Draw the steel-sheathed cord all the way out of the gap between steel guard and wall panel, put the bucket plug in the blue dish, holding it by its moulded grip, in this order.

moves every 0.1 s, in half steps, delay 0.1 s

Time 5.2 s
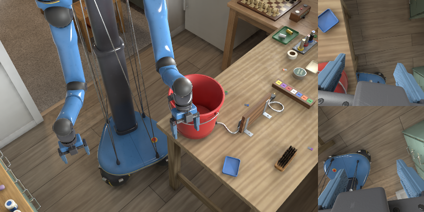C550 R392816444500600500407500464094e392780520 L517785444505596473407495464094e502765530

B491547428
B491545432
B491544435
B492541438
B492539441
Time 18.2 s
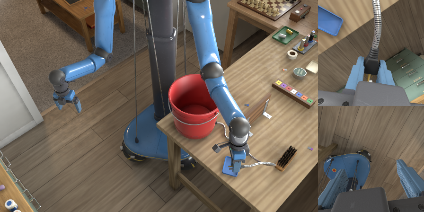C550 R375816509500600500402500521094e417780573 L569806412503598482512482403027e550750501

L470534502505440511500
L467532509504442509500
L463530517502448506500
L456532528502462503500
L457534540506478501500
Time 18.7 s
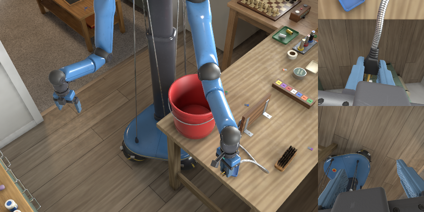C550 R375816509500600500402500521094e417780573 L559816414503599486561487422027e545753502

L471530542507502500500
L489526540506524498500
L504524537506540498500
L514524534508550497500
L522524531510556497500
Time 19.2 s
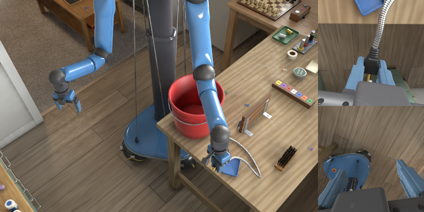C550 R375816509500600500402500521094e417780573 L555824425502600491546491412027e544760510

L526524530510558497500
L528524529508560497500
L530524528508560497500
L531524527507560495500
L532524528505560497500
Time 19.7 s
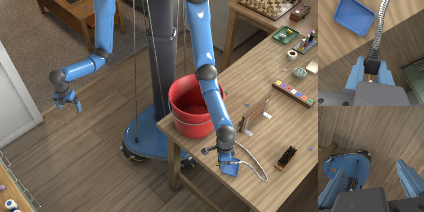C550 R375816509500600500402500521094e417780573 L562831433502600498491498400027e547762512

L534524527505560497500
L534526527503562498500
L533528526500560497500
L530530525499556496500
L527532525498548497500
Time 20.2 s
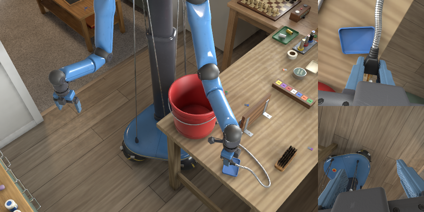C550 R375816509500600500402500521094e417780573 L571839440504600499438501422027e550766518

L522534521497540500500
L517534517497532500500
L514530512499522498500
L507518507499512498500
hold
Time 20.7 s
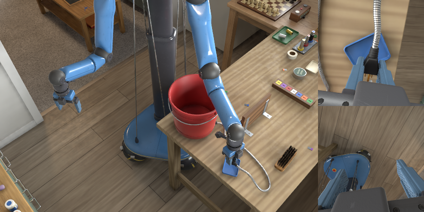C550 R375816509500600500402500521094e417780573 L577848445504600496417501445027e551768521

L498500501500500500500
hold
L500500500500500500500
L504516502500506503500
L507536507500512503500
L507544507501512502500
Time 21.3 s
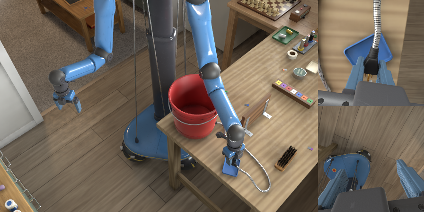C550 R375816509500600500402500521094e417780573 L577851445503600496414500448027e552767520

L505542504500508500500
L503534500498504501500
L501524502
L500512503500500500500
L498504501500500500517
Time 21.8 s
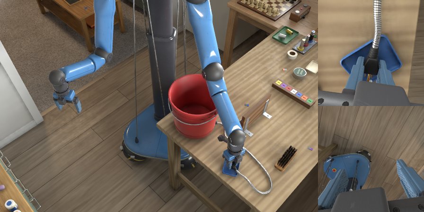C550 R375816509500600500402500521094e417780573 L578860446502600496412499453027e555763515

hold
L500498500
hold
hold
hold
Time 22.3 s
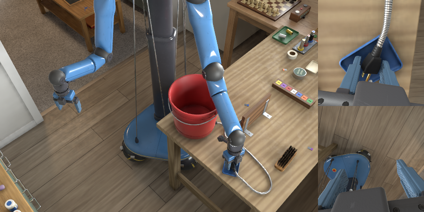C550 R375816509500600500402500521094e417780573 L578860446502600495412499453044e555763515

hold
hold
L500484500
L500464500
L500446503
L500434503
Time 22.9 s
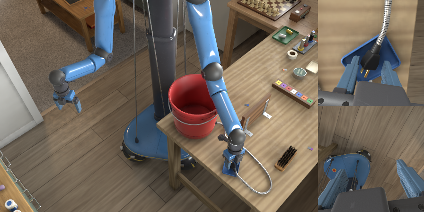C550 R375816509500600500402500521094e417780573 L578855446502600495412499453044e553767520

L500428503
L500428503
L500440503
L500456500
L500476500
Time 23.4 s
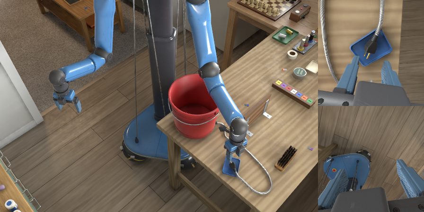C550 R375816509500600500402500521094e417780573 L578837447502600495412499453044e551770525

L500490500
hold
hold
hold
L500500500
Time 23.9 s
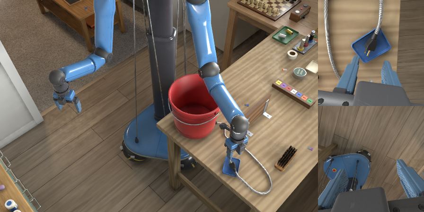C550 R375816509500600500402500521094e417780573 L578835446502600495412499453044e551770525

hold
hold
hold
hold
hold
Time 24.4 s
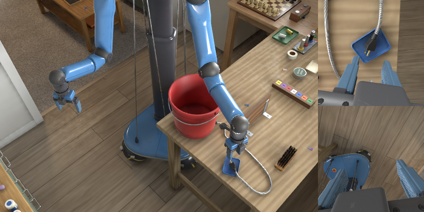C550 R375816509500600500402500521094e417780573 L578835446502600495412499453044e551770525

done
